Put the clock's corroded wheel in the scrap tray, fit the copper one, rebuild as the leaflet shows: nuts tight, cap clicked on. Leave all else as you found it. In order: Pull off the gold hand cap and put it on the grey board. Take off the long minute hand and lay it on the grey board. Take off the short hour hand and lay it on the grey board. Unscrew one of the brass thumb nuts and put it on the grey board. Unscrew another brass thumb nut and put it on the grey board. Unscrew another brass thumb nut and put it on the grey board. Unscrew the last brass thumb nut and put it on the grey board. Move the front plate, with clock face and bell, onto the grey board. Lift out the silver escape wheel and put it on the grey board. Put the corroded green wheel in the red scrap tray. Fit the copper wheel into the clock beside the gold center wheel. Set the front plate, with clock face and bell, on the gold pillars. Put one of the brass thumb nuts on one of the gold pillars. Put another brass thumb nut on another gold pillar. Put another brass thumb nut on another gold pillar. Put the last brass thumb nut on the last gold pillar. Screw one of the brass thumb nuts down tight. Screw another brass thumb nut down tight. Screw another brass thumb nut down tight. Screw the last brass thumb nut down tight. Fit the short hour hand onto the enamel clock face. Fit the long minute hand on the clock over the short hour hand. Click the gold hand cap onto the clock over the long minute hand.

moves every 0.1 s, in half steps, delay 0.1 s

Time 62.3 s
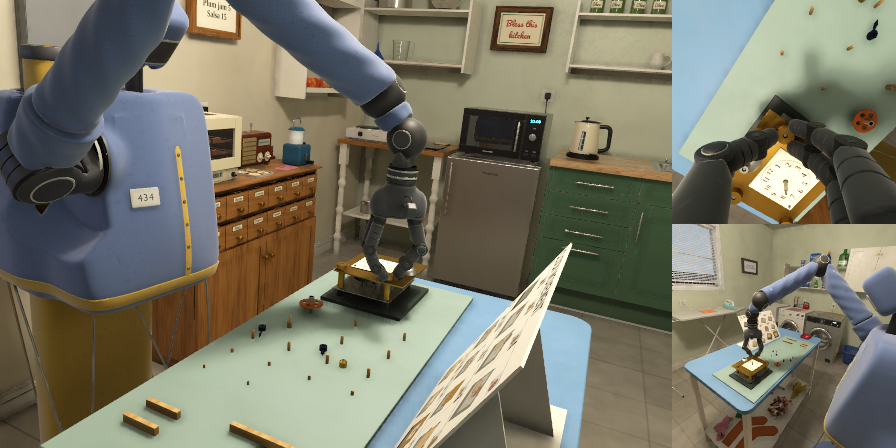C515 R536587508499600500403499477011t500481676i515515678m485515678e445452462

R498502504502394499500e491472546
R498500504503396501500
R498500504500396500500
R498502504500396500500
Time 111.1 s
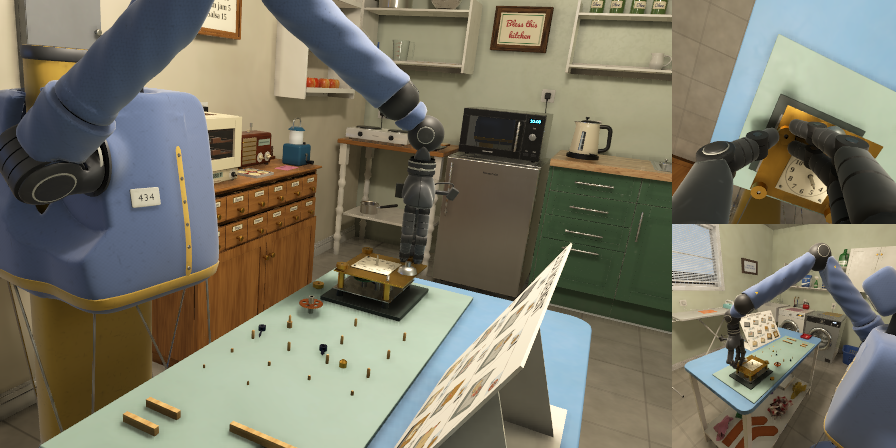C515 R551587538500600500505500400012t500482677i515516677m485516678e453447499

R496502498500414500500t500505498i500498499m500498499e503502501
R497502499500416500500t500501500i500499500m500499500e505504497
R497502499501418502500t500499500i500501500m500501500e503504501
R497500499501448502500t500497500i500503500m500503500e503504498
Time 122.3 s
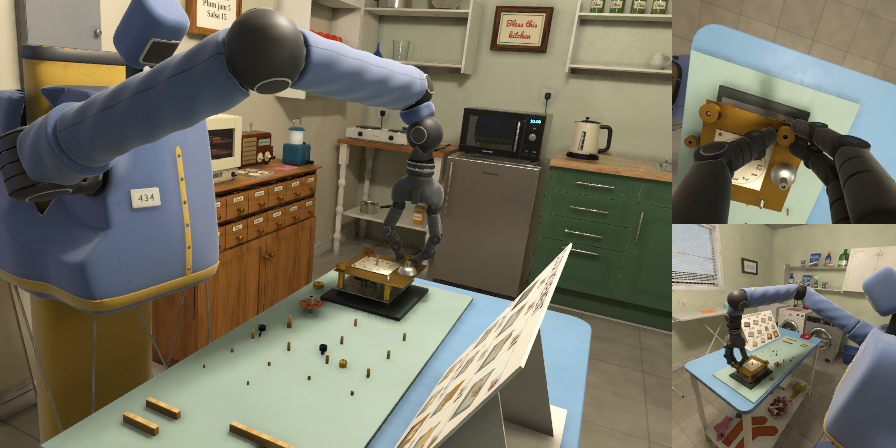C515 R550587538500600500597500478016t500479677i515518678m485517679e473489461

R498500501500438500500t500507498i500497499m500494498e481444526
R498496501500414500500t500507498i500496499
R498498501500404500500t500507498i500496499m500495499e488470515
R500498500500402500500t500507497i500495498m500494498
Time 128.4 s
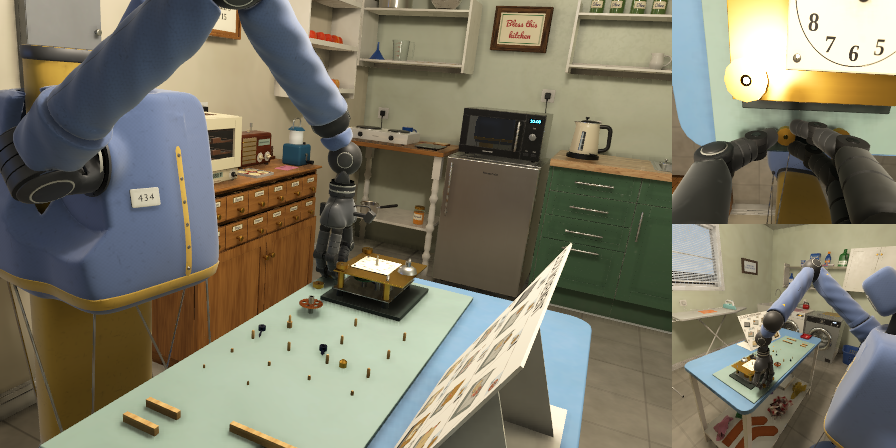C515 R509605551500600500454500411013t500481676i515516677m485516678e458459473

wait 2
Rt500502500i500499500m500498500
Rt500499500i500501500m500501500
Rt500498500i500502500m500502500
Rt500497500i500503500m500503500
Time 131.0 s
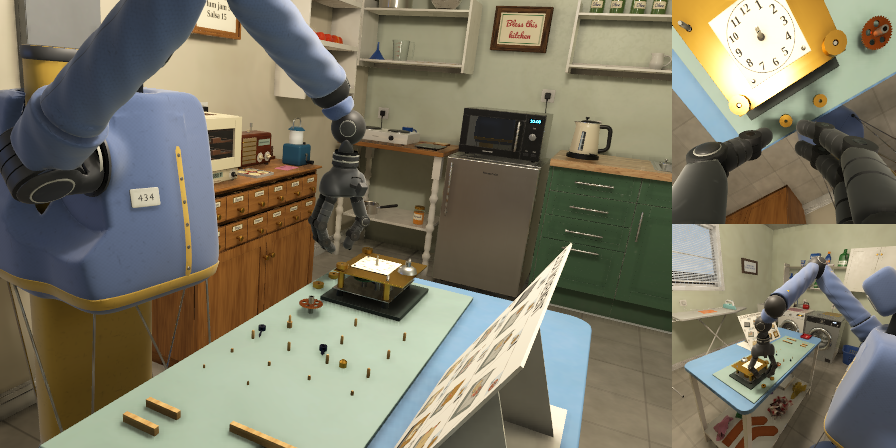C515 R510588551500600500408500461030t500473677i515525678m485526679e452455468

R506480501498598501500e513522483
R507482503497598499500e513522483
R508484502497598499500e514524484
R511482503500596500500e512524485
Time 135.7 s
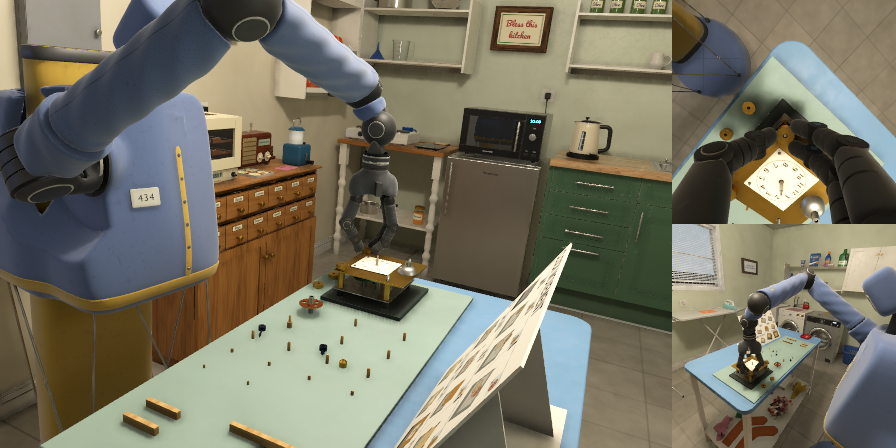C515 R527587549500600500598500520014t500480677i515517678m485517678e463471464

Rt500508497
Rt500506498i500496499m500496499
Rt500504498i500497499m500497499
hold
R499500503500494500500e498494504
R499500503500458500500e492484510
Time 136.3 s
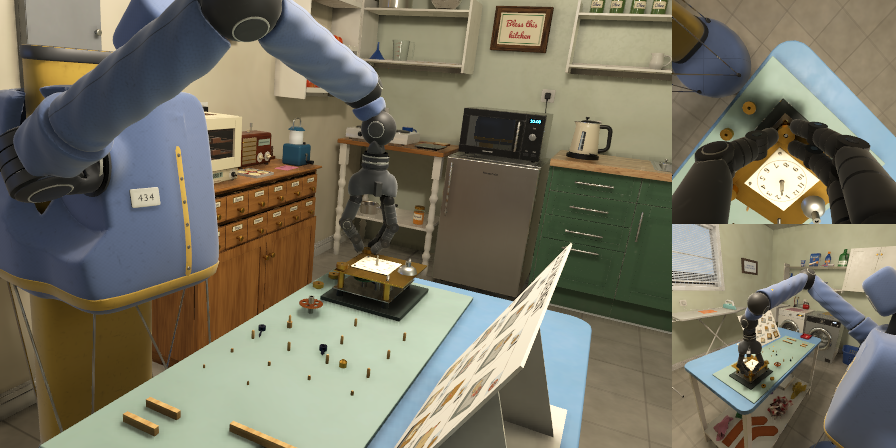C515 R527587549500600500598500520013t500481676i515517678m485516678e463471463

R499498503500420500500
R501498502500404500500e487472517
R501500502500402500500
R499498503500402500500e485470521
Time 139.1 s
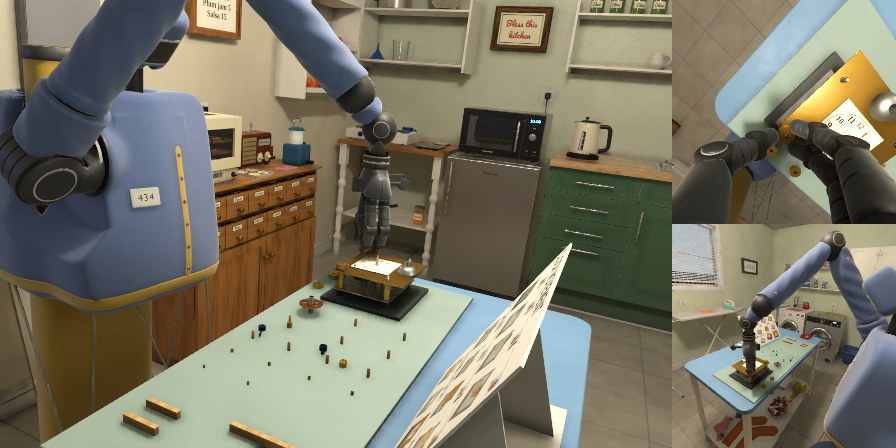C515 R527587550500600499535499406012t500481676i515517677m485515677e441436504

R497502499500420500500t500501500i500499500m500499500e505506490
R497502499500420500500t500499500i500501500m500501500e503502498
R498500501500444500500t500497500i500503500m500503500
R498498501500482500500t500496500i500504500m500505500e509506487
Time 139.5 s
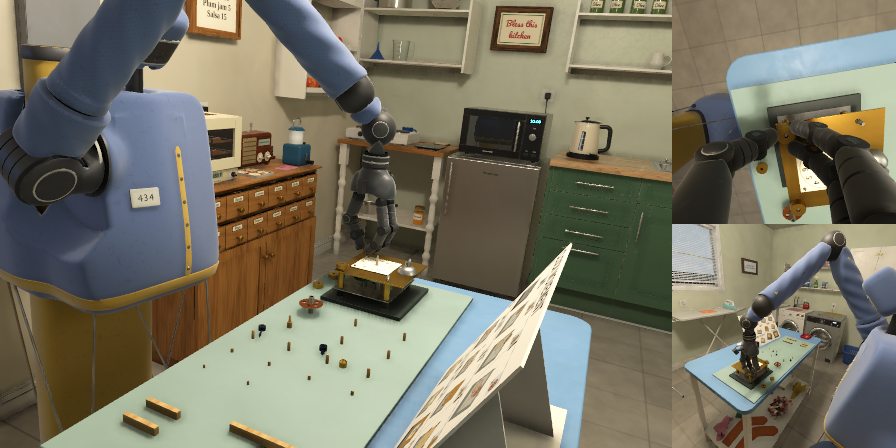C515 R527587550501600500582499443013t500481676i515517678m485516678e441436504

R499496503500528500500t500496500i500505500m500505500e521522451
R501494502500568500500m500505500
R501496502500590500500m500504500
R500496504498598501500t500499500i500502500
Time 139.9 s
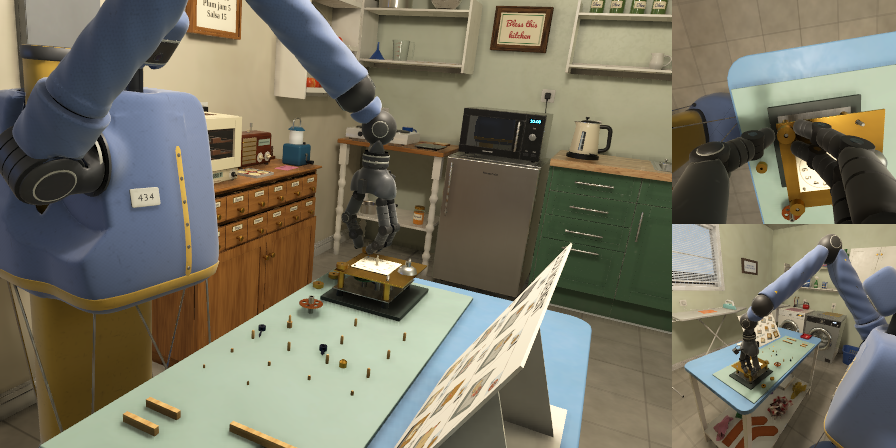C515 R527587550500600500567500425023t500476676i515522678m485521677e445441494

R500496504497602499500t500499500
R499498503497604499500t500499500
R499500503498604501500
R501498502500604500500
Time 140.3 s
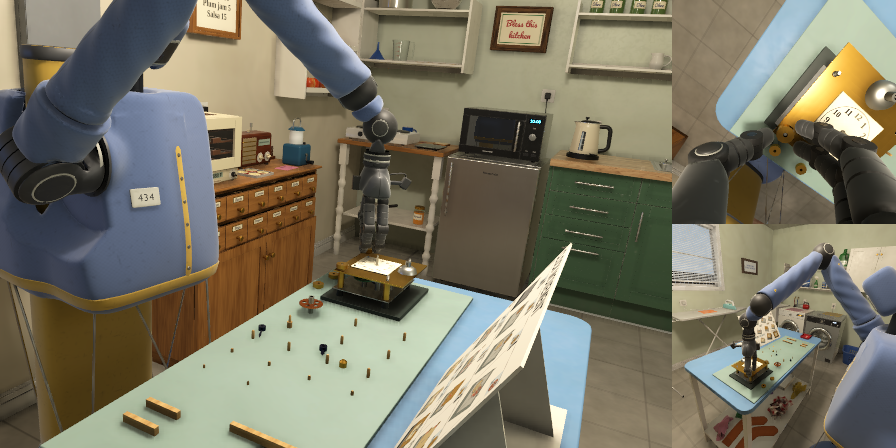C515 R527586550500600500496500400026t500475676i515524678m485523678e450447484

R501498502499602498500e521532466
R500498500497604499500
R500498500498604501500
R501498502498604501500
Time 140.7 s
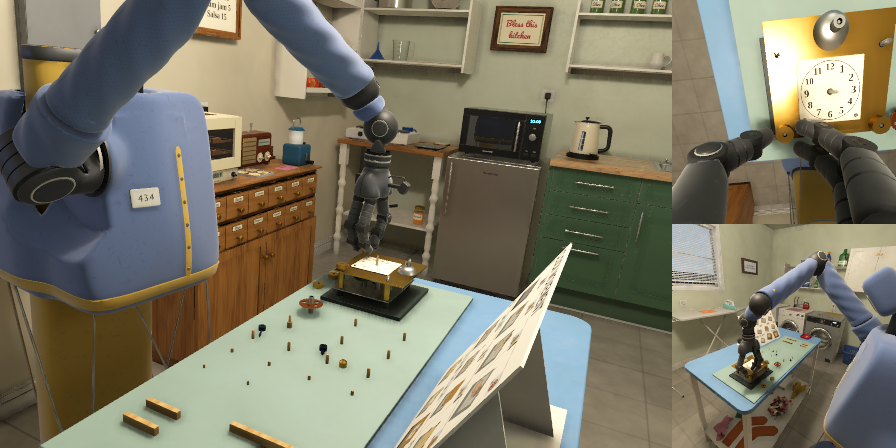C515 R527586550500600500427500432026t500475676i515524678m485523678e455455476

R501500502498604501500e522536472
R498500501497602499500
R498498501497600499500
R498498501500594500500e517532475
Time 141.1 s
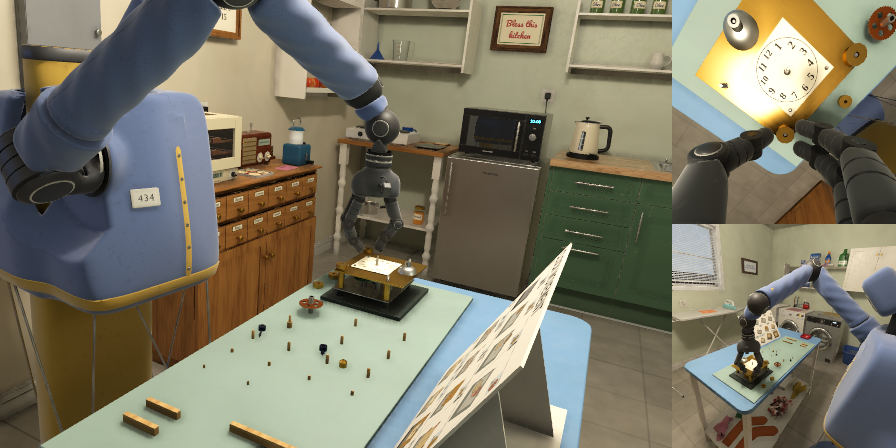C515 R527586549500600500400500503026t500475676i515524678m485523678e459462470

R498500501500588500500e509516487
R498498501497586499500
R498498501497590499500e514526484
R498498501500594500500
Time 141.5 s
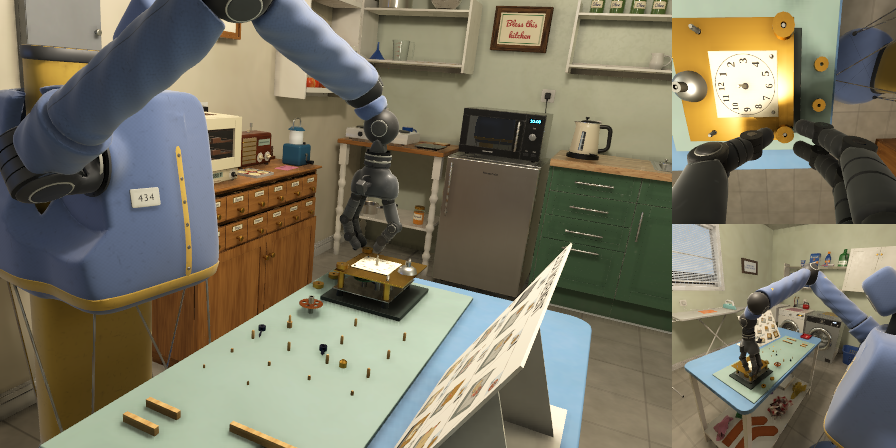C515 R527586549500600500419500558026t500475676i515524678m485523678e460465467

R498498501500596500500e516534480
R498500501498598501500
R497498502498600501500
R498498504500600500500e515532483
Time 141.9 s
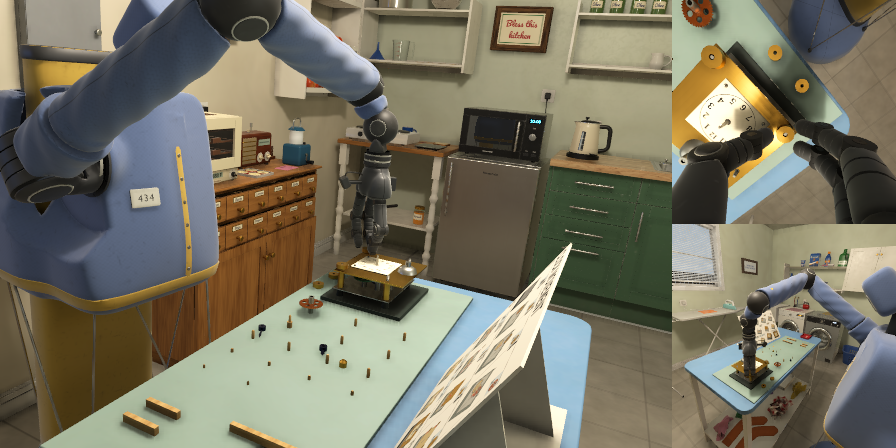C515 R527586549500600501487499599026t500475676i515524678m485523678e464474462

R499498503499598498500
R498498504500598500500
R497500502500600500500e514532489
R499500503498598501500
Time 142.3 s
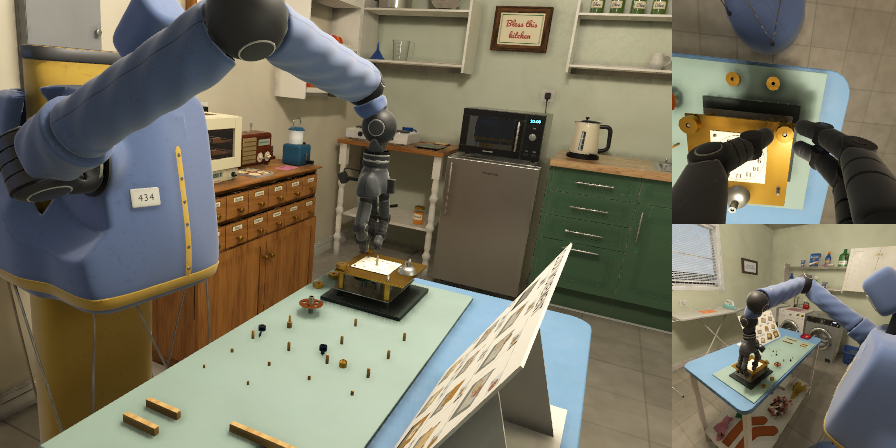C515 R527586549500600501558499582026t500475676i515524678m485523678e467480459

R498500504498594501500t500503500i500498500m500498500
R498502504499594498500t500504500i500496500m500496500e514530491
R499504503499594498500t500504500
R499502503500570500500t500504500i500496500m500496500
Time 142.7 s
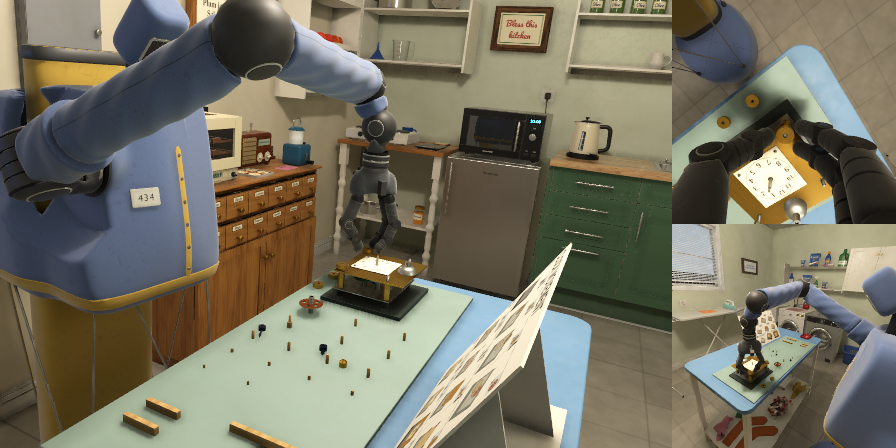C515 R527587549501600500597499523021t500478676i515521678m485521678e470486457

R499502503500532500500t500504500i500496500m500496500
Rt500501500i500496500
R499498503t500499500i500496500m500496500
Ri500496500m500496500
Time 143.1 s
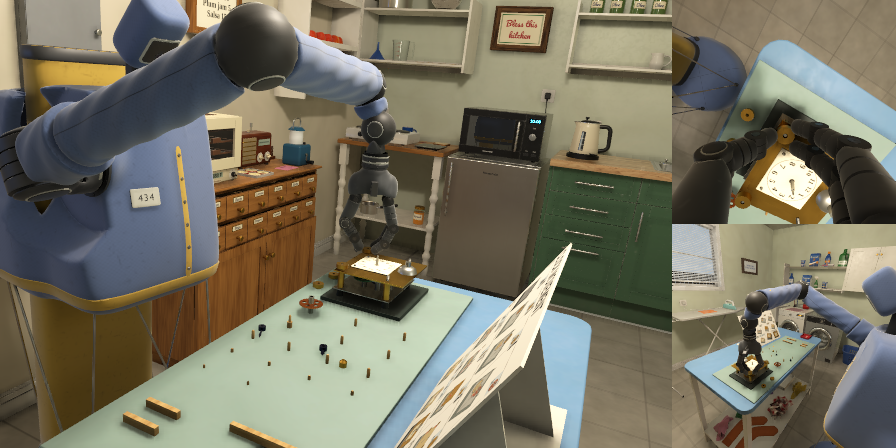C515 R527587549501600500600499500015t500480677i515518678m485517678e470488457

R499498503500474500500i500496500e498492504
R498498501500436500500t500501500i500501500m500501500
R498498501500412500500t500505498i500499499m500500499e490478506
R498500501500404500500t500508498i500496498m500498499
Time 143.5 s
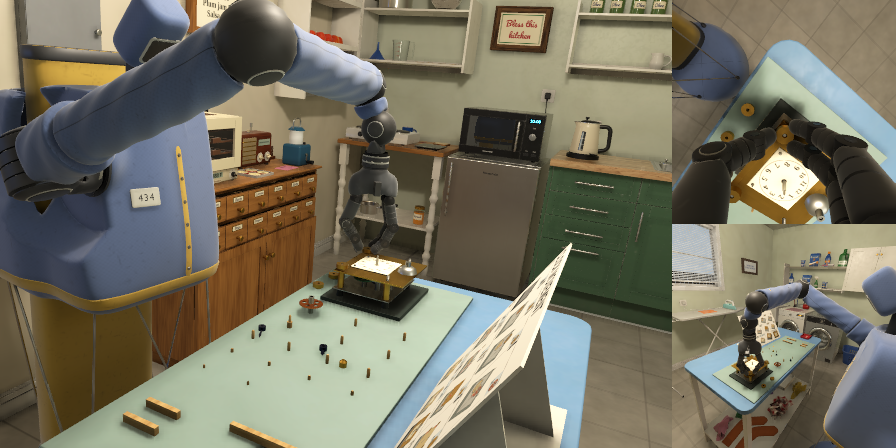C515 R527587549501600500597499523015t500479677i515516678m485515678e470486457

R498500501500406500500t500508497i500494497m500496498e491478508
R501498502501406502500i500494498m500495499
R501498502501406502500i500494498e490474511
R501498502500404500500
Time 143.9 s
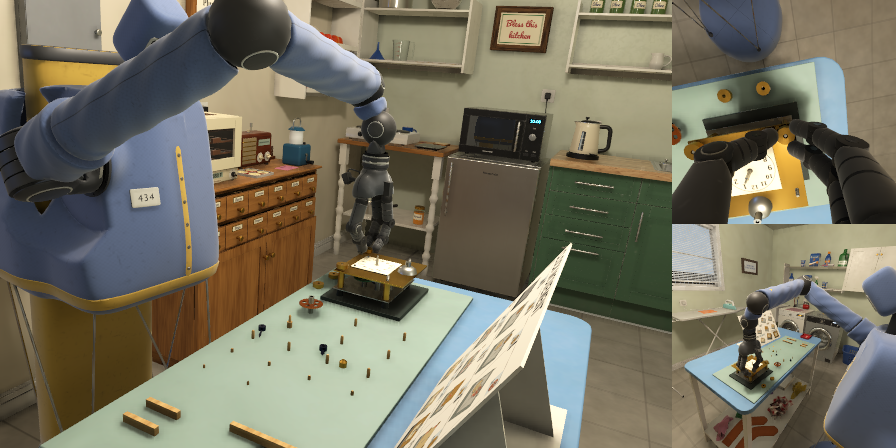C515 R527587549500600501551499586012t500481676i515516677m485515677e466478460

R499500503500402500500
R499500503500402500500t500504499i500496499m500497499e488474515
R499500503500402500500
R499500503500400500500e487472517
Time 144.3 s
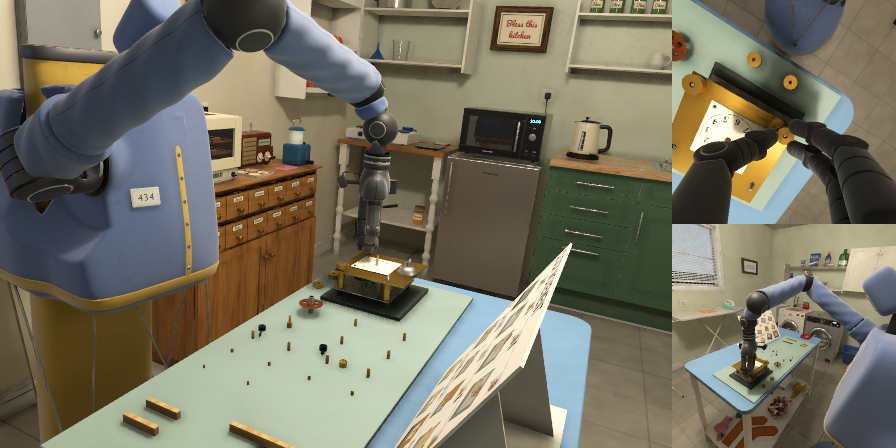C515 R527587549500600500481500598012t500481676i515515677m485515678e464472463

R499500503501400502500
R499500503501400502500e485468521
R499500503502400499500
R499500503502400499500
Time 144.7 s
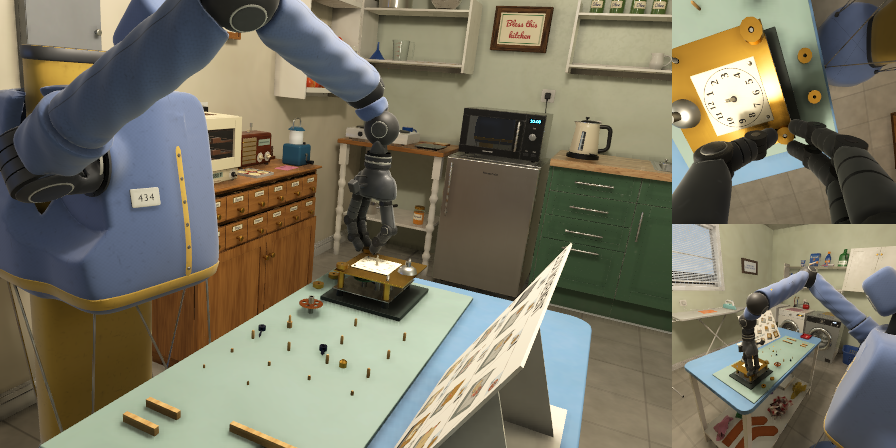C515 R527587549499600500419499559012t500481676i515515677m485515678e460464468

R499502503500400500500e487470527
R499500506500400500500
R498500504500400500500e483468530
R498502504500400500500
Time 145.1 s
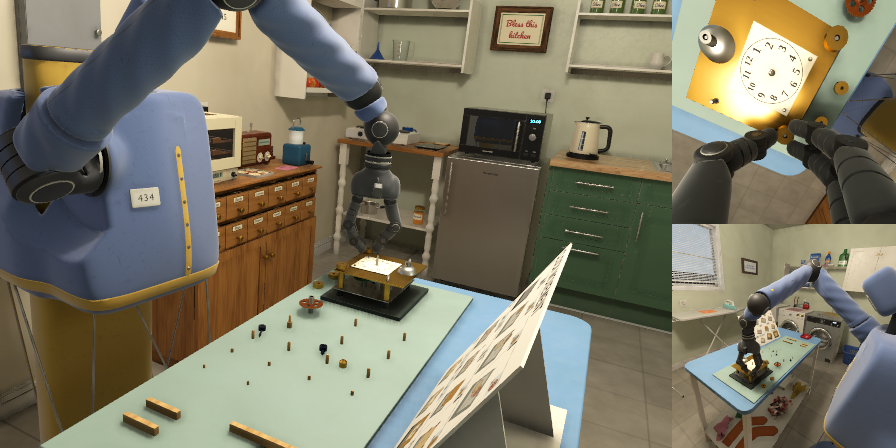C515 R528587549499600500401499488012t500481676i515515677m485515677e456457474

R498500504500398500500e483470532
R498502504501396502500
R498502504503396501500e482470535
R497500502503398501500
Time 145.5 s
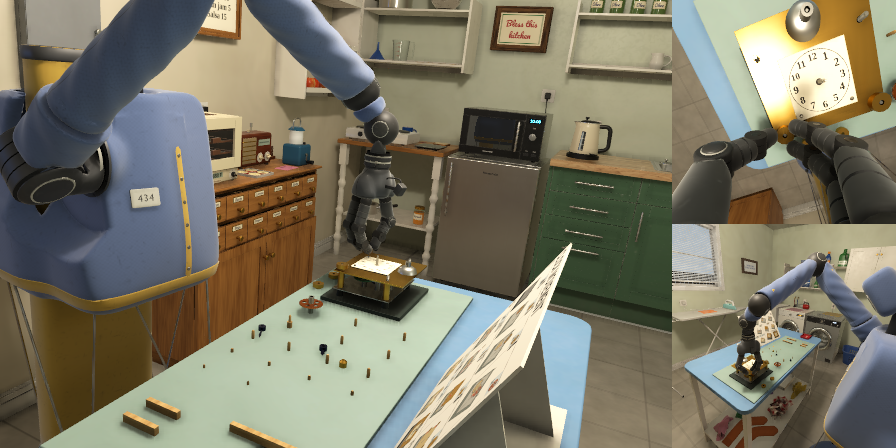C515 R527587550499600499437499422012t500481676i515515678m485515677e452450482

R495502503500396500500
R497502502500394500500
R497502502502394499500e481472541
R497502502503396501500t500506498
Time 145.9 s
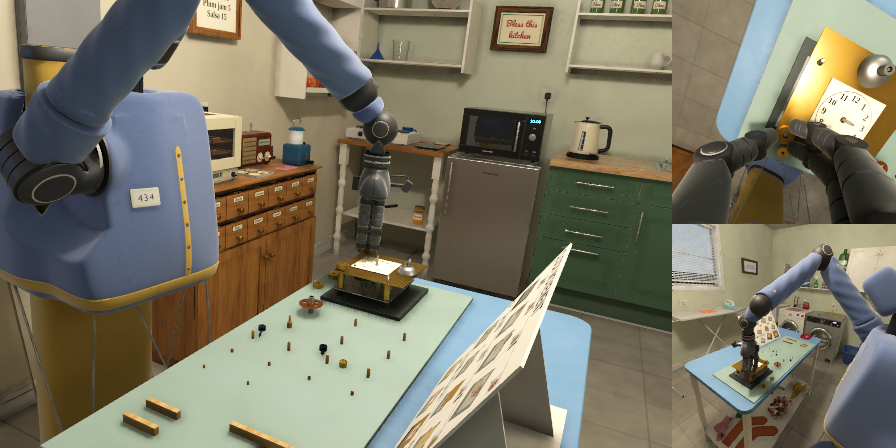C515 R527587550500600499511499401012t500481676i515515678m485515677e447443491

R496502500501396502500t500505499
R496502500500396500500t500501500i500499500m500499500
R496502500500400500500t500499500i500501500m500501500e481480545
R497500502500440500500t500497500i500502500m500502500
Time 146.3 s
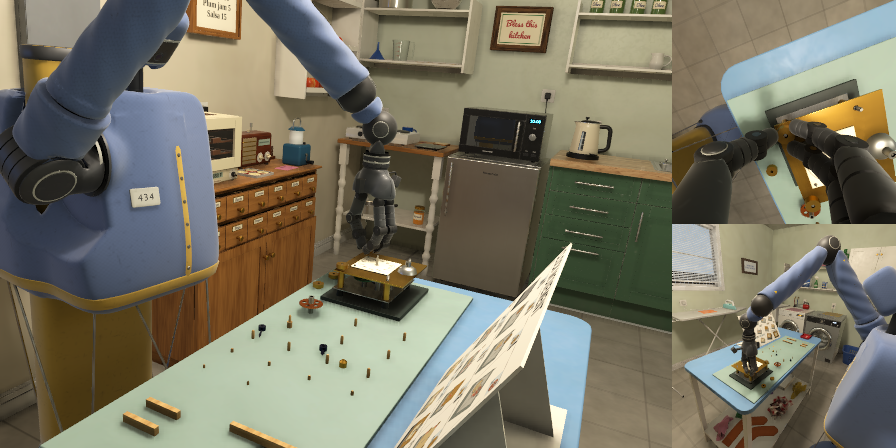C515 R527587550500600499572499430012t500481676i515516678m485515678e444439498

R498498501500490500500t500496500i500503500m500503500
R499496503500544500500t500495500i500504500m500504500
R499496503500584500500i500506500m500508500
R501496502500600500500m500506500e522524453
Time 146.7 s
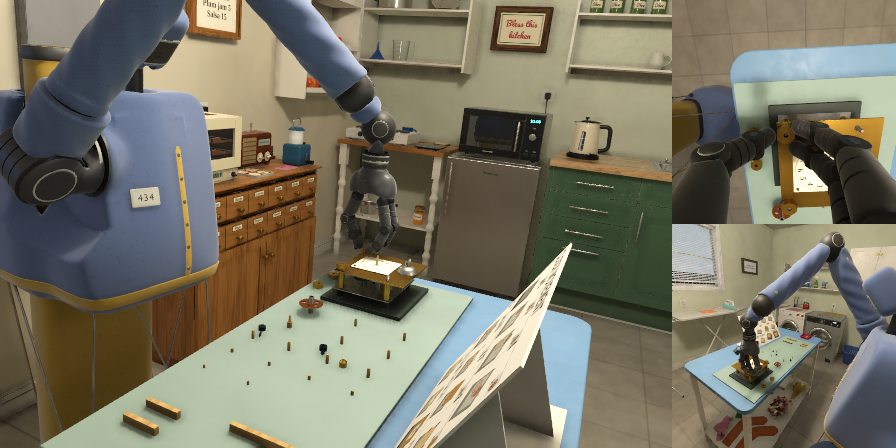C515 R527587550500600499580499440019t500477676i515519678m485518678e443438500

R502496503500604500500i500503500
R500496504499604498500
R501498502497604499500
R501500502498604501500e524532463
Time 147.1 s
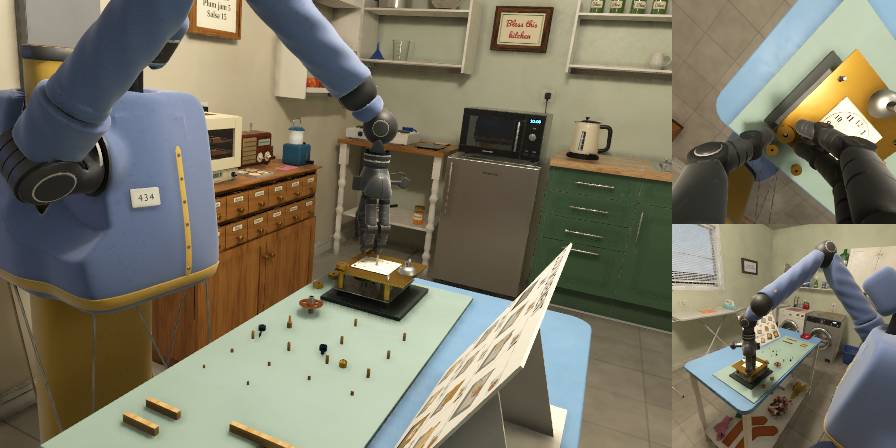C515 R527586550500600500515500401027t500475676i515524678m485524678e447443489

R501498502498602501500
R498498501497604499500
R500498500499604498500
R501498502499604498500e524534466
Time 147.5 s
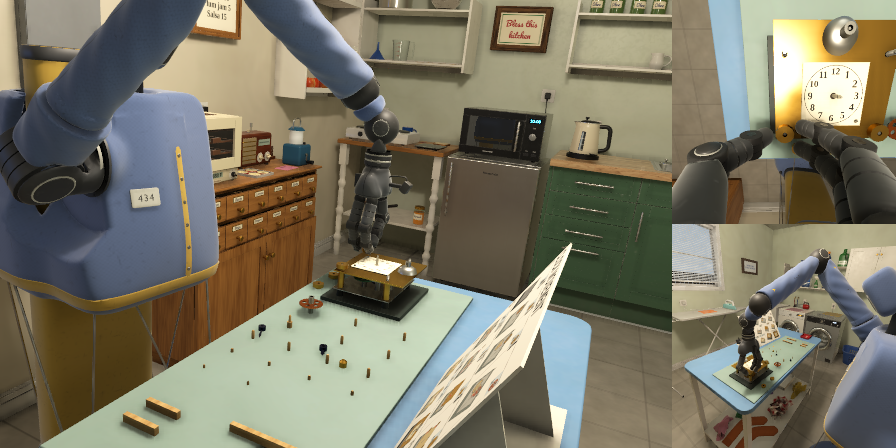C515 R527586550500600500433500426027t500475676i515524678m485524678e453452478

R501498502498602501500
R499500503498602501500
R498500501498600501500e521536470
R498498501497600499500
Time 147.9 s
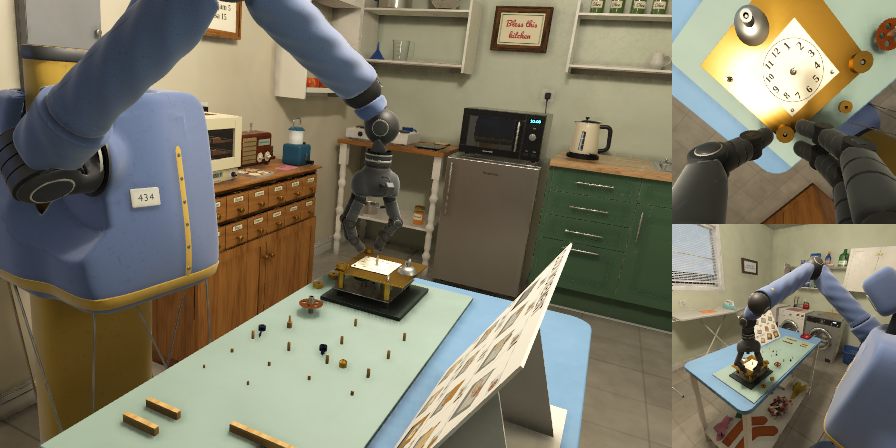C515 R528586550499600501400499493027t500475676i515524678m485524678e458460472

R498498501497600499500
R498498501500600500500e516536473
R498498501500600500500
R498498501498598501500
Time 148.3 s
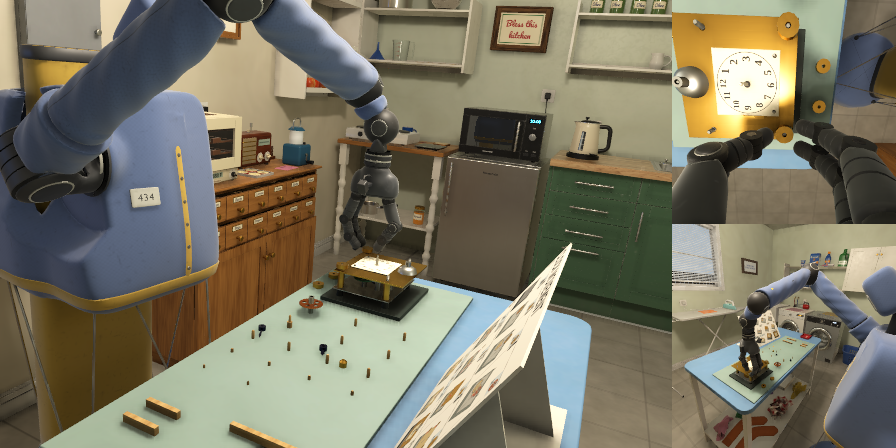C515 R527586549500600501422499563027t500475676i515524678m485524678e461467466

R498500501498598501500
R498500501499598498500e515532483
R498498501499600498500
R498498504498598501500
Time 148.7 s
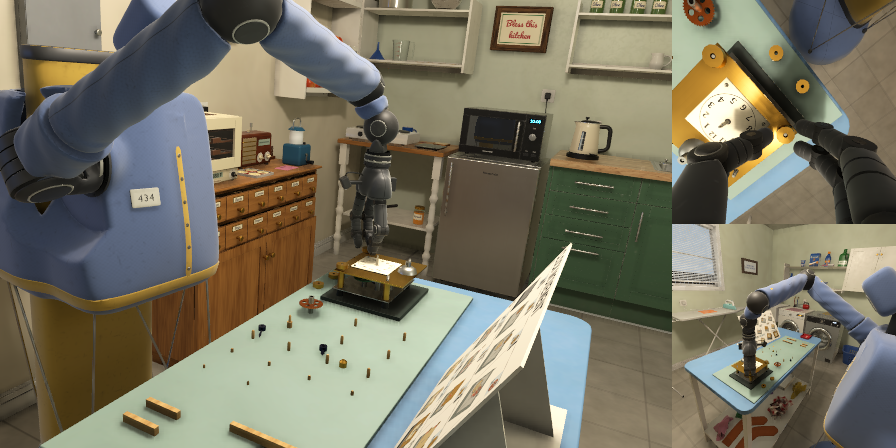C515 R527586549500600501476499597027t500475676i515524678m485524678e463472462

R498500504498598501500e516532488
R498498504500598500500
R497498502499598498500e513528487
R499500503500596500500
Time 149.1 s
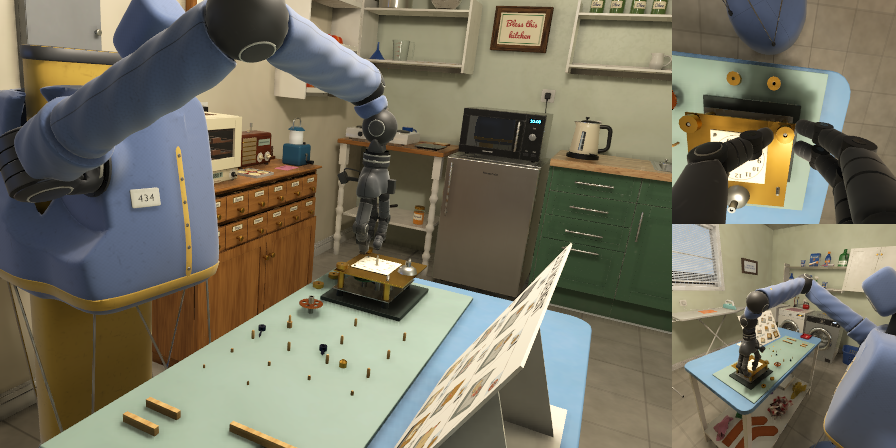C515 R527586549500600501548499587027t500475676i515524678m485524678e466479459

R498502504500596500500t500502500i500498500m500498500
R499502503498594501500t500504500i500495500m500496500e513528494
R499502503498588501500t500504500e506510501
R499502506500572500500t500504500i500495500m500496500e494484509
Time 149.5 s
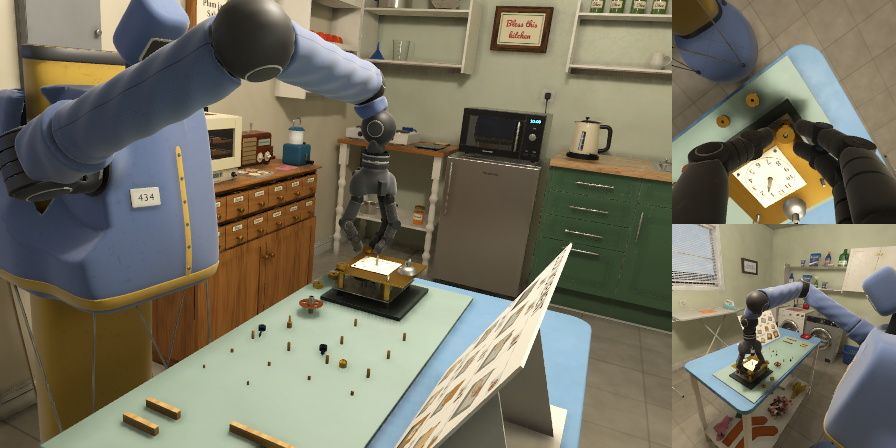C515 R527587549500600500594499534024t500476676i515522678m485522678e469485457

R498500504499540498500t500504500i500495500m500496500
Rt500501500i500495500m500496500
Rt500499500i500495500m500496500
Ri500501500m500496500
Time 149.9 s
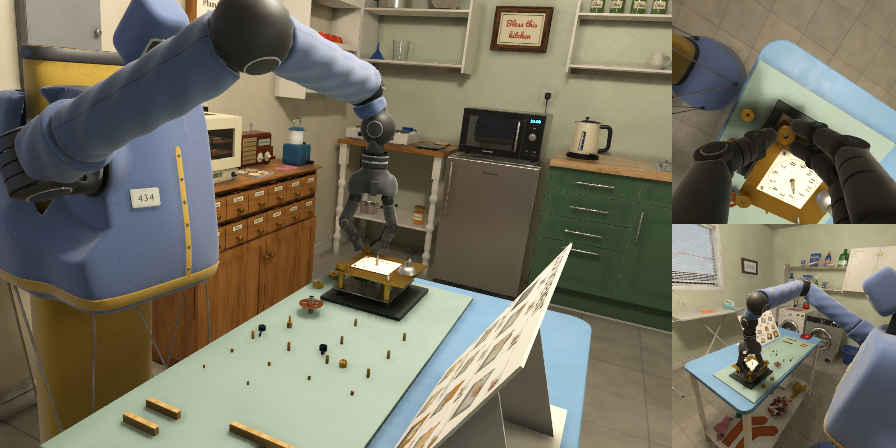C515 R526587549501600500600499500015t500480677i515517678m485518678e468482459

R499500503500500500500i500501500m500496500
R499500503500498500500t500501500i500498499m500501500
R498498501500468500500t500504499i500495499m500498499
R498498501500430500500e492480505
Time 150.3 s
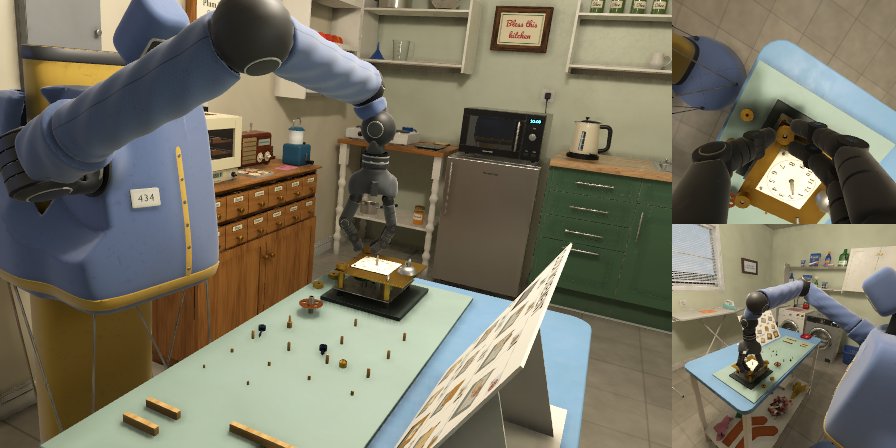C515 R527587549501600500600499504015t500479677i515517678m485516678e468482459

R498498501500410500500t500504499m500497499
R498498501501404502500t500504498i500495498e488472510
R500500500501404502500t500505498m500496499
R500500500500404500500t500506498i500494498
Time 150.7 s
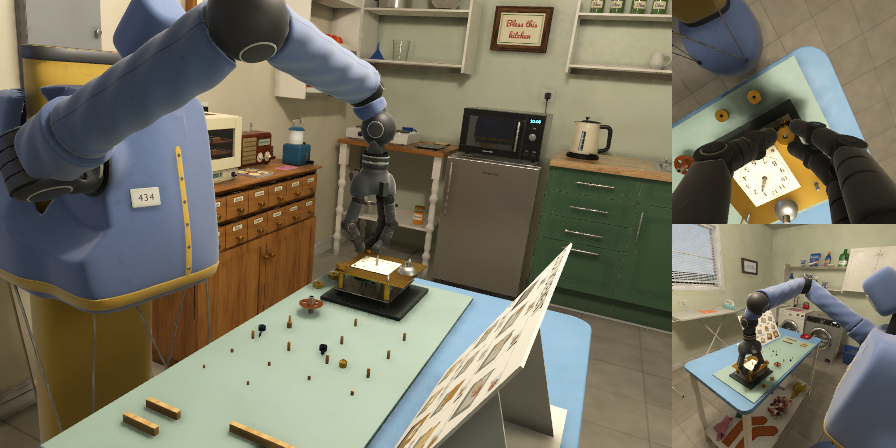C515 R527587549500600501576500565013t500480676i515516678m485515678e465476461

R498498501500402500500t500507498i500493498m500495498e486472516
R499498503500400500500
R499498503500400500500t500506498e486468518
R501500502500400500500i500494498
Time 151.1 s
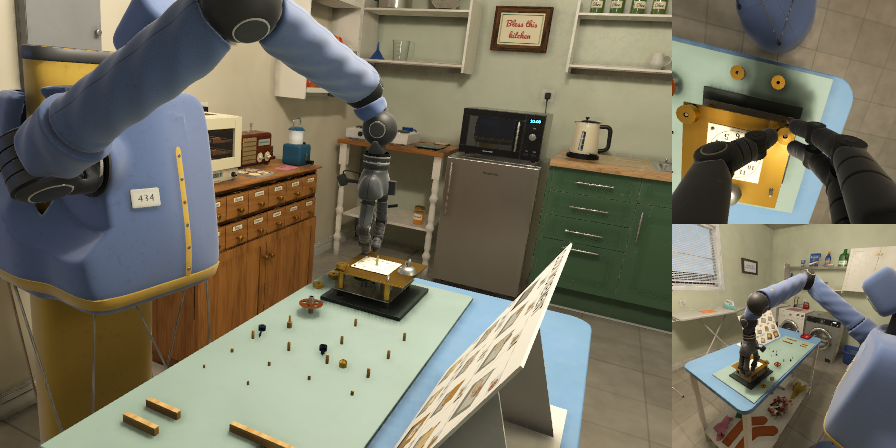C515 R527587549500600501512499599012t500480676i515515678m485515677e462469465

R499500503500398500500e487470520
R499500503500398500500
R499500503500400500500e484468524
R499500503501402502500
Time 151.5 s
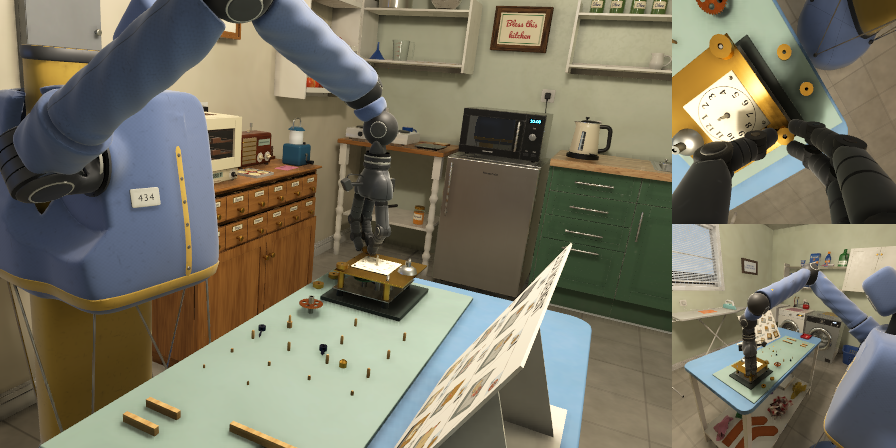C515 R527587549500600500448500585012t500480676i515515678m485515677e460464469

R499500503501400502500e484470527
R499500503502400499500
R499500503502402499500e483470530
R499500503500400500500
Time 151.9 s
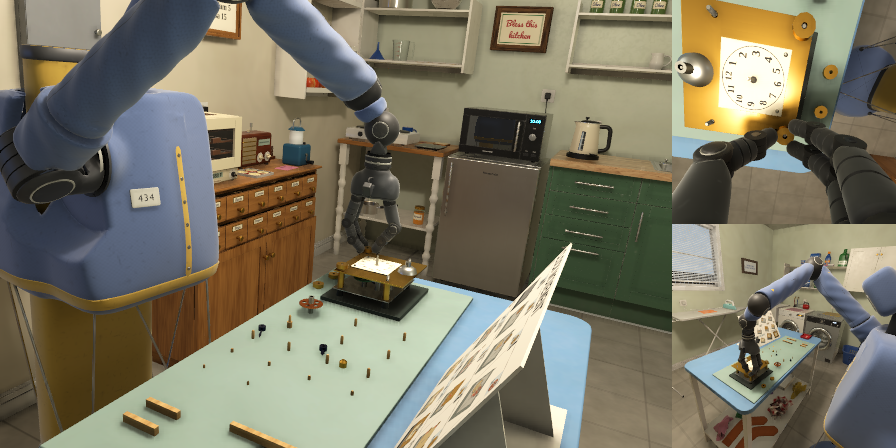C515 R527587549500600500402500518012t500480676i515515678m485515677e455454477

R498500504500396500500
R498500504500396500500e481470538
R498500504503396501500
R498500504503396501500e481472541
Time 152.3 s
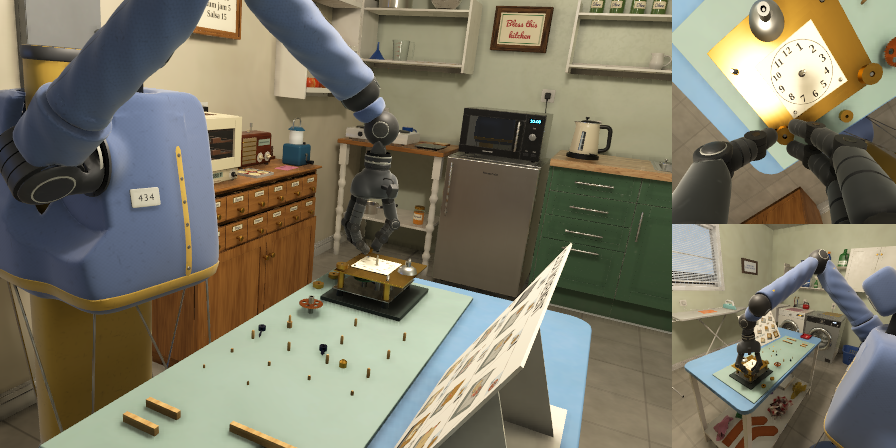C515 R528587549500600499412499453012t500480676i515515678m485515677e451449483

R497500502500394500500
R495500503500396500500
R497500502501396502500m500497499
R497500502503396501500e482476542
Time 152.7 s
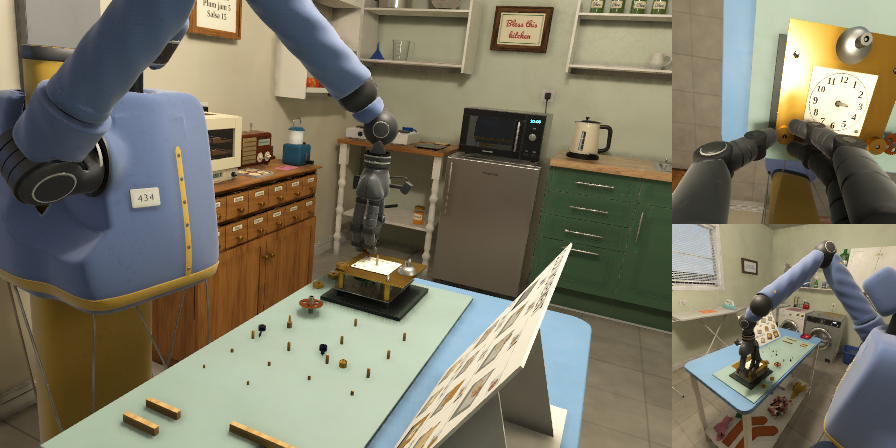C515 R527587550500600499480499402012t500480676i515515678m485514677e446441495

R495500503502394499500
R494500502502396499500
R496502500500400500500t500503499i500496499m500498500e492492521
R496502500501408502500t500499500i500499500m500499500e499498510
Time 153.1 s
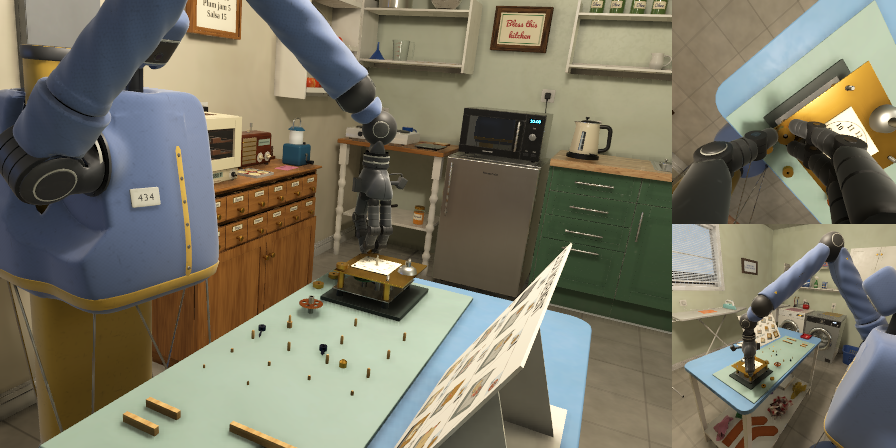C515 R527587550500600499548499412012t500481676i515516678m485515677e442437503

R496500500501418502500t500498500i500501500m500501500e502502503
R497498502500454500500t500497500i500502500m500503500e506506487
R497496502500494500500t500496500i500503500m500504500
R499496503500544500500t500495500i500507499m500507500e517518463
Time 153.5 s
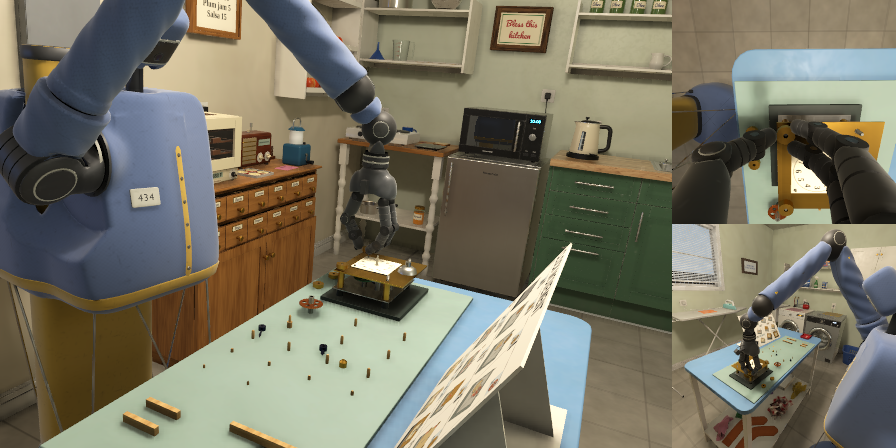C515 R527587550500600499587499451016t500479676i515518679m485516677e441436503

R500494504500582500500t500497500i500507499m500507500
R501496502500600500500i500505499m500505500
R501496502497604499500i500501500
R502498503497604499500
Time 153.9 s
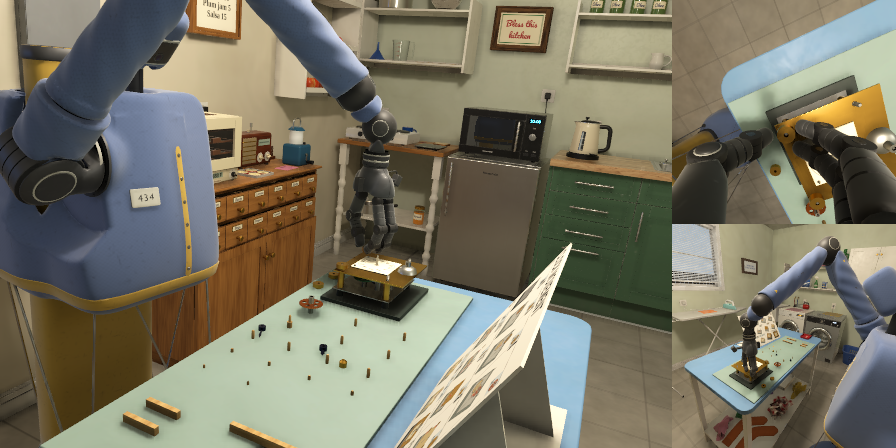C515 R527586550500600500552500415027t500475676i515525678m485523678e445441494

R500498504499604498500e525530461
R499500503500604500500
R501498502498604501500
R501498502498604501500e524534466
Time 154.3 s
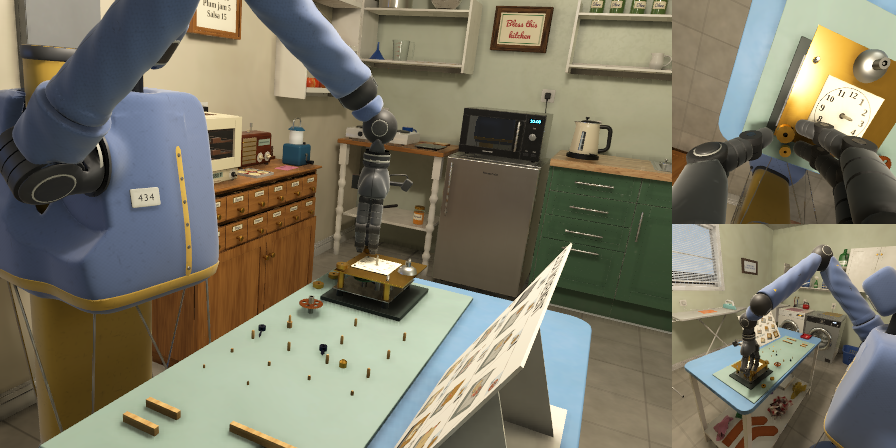C515 R527586550500600500476500403027t500475676i515524678m485524678e450447484

R500498500497602499500
R500498500497602499500
R501498502500602500500
R500500500500602500500e523536469
